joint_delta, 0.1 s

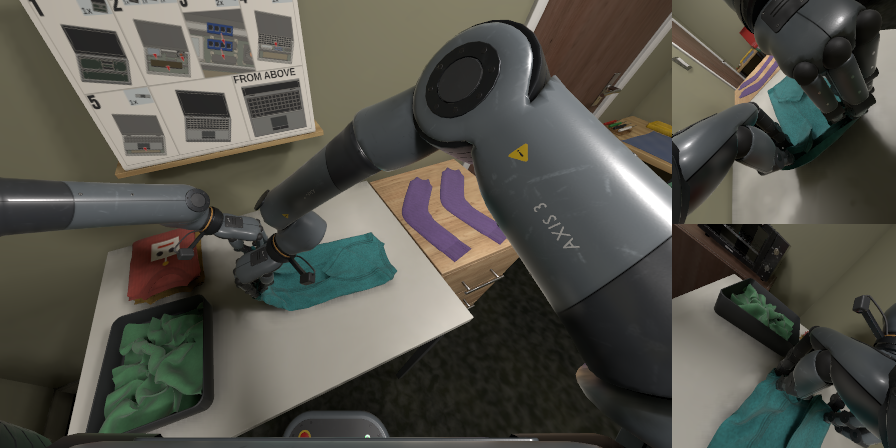R joints 116 10 -122 86 -148 -21 -106, 400 186 93, -1 14 -99, -23 96 14, 0, tips 13 38 124, 24 49 124, 6 52 126, -13 48 121. L joints 84 80 -108 111 131 -25 -62, 515 216 87, 7 -3 -100, -27 96 -5, 0, tips 16 -38 124, 24 -54 126, 6 -52 125, -13 -47 121. Torso joints 737. Base. Head 0 49. Camera 128 0 639, 66 0 -75, 0 -100 0

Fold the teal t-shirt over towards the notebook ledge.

R510529499522502487496500t508537481i498478489m500487493r500501500 L534499482519473507544500t505463481i498524488m500513493r500500500 B500500500
